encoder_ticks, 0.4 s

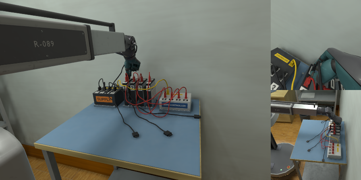R joints 1 87 216 13 -49 -2, 861 38 174, 2 20 -98, 100 -1 2, 1, tips 15 33 121, 15 67 123, 7 32 70, -8 29 64, -17 31 56. Torso joints 700. Base. Camera 3 -329 386, 88 35 -31, 34 -94 -9
2064,3038,216,2198,1490,2021,1,15,33,121,15,67,123,7,32,70,-8,29,64,-17,31,56,700,0,0,2048

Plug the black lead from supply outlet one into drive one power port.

2064,3038,217,2197,1490,2022,0,16,42,118,17,58,121,7,32,70,-9,29,63,-16,31,56,700,0,0,2048
